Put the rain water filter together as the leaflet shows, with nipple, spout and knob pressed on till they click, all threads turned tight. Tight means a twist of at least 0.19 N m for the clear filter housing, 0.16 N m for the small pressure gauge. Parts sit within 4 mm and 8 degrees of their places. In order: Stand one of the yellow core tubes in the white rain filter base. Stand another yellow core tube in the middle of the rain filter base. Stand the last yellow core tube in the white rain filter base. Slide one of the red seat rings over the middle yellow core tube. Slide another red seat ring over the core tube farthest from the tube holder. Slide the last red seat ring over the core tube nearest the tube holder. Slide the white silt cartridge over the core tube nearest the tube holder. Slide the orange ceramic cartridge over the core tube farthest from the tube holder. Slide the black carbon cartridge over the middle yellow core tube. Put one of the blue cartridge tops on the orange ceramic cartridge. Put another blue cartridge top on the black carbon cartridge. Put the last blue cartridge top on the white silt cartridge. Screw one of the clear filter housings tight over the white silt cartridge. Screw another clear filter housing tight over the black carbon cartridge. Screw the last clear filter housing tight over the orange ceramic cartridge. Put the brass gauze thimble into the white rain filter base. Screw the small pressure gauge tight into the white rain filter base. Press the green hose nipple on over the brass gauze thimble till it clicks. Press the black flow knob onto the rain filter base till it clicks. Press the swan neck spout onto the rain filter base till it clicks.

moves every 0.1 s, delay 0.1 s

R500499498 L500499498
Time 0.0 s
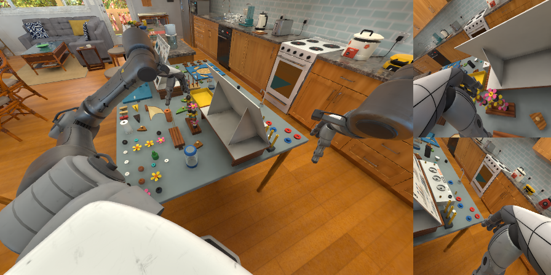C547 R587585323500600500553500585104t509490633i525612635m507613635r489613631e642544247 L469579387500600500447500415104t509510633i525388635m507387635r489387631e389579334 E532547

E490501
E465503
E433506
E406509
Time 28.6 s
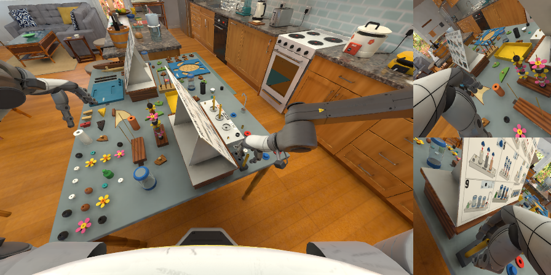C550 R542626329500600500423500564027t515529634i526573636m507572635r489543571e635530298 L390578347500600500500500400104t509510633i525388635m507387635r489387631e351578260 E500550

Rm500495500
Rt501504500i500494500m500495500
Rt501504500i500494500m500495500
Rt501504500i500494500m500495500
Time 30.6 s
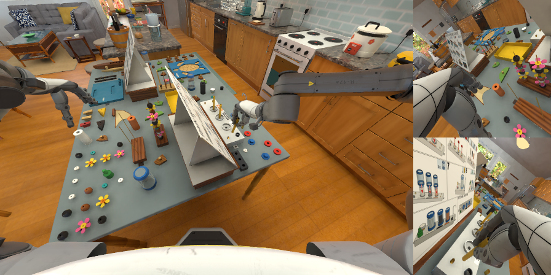C550 R533607366488597523456474586002t517540634i526557635m507559635r489545562e629531306 L390578347500600500500500400104t509510633i525388635m507387635r489387631e351578260 E500550

R491516533507510502500t500508498r500501498
R496521517505505501500t500508498r500501499
R499514506t500509498
Rt500509498
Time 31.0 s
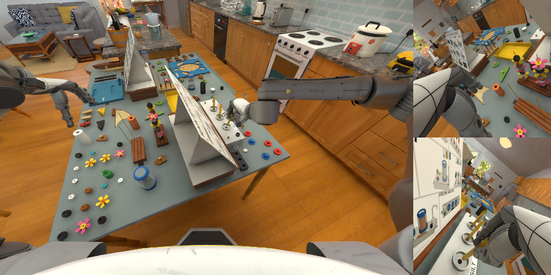C550 R530613379488594531467466588002t517540634i526557635m507559635r489546560e622541313 L391578347500600500500500400104t509510633i525388635m507387635r489387631e352578260 E500550

Rt500509497
Rt500508497
R501501499t500508497
R501506499501501501500t500508497
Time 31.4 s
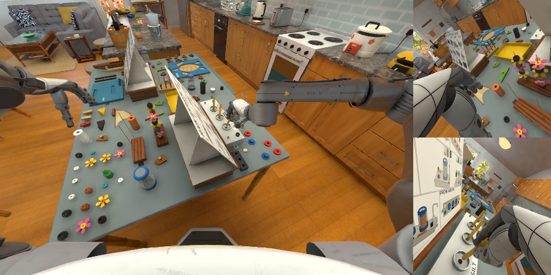C550 R529614379488594532467466588002t517540634i526557635m507559635r489546560e622543314 L390578347500600500500500400104t509510633i525388635m507387635r489387631e351578260 E500550

R501511499t500508498
R501511499501500501500t500508498
R501508498t500508498
R501503497t500509497
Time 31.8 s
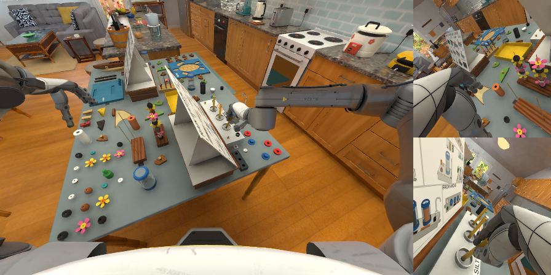C550 R530618379487593533468464588002t517540634i526557635m507559635r489546560e622546314 L390578347500600500500500400104t509510633i525388635m507387635r489387631e351578260 E500550

R502501496t500509497
R502500496t500509497
R502500497499500500500t500508497
R500499503494500498500t500507498i499496499m500496498
